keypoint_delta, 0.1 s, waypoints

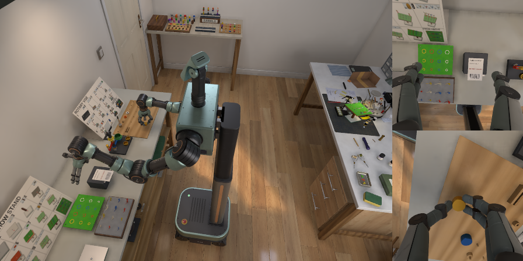R -387 1331 1249, -5 100 1, -96 -5 -27, 17, tips 0 -17 145, 12 17 146, -12 17 146. L -617 1096 683, -29 96 4, 14 0 99, 126, tips 0 75 145, 12 -74 147, -12 -74 147. Base. Camera 1384, 0 75 66, 100 0 0

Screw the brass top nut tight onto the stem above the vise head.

R486456468463499507497499500t500514495i500490496m500489497 L499499499503501500503502500 B500501500
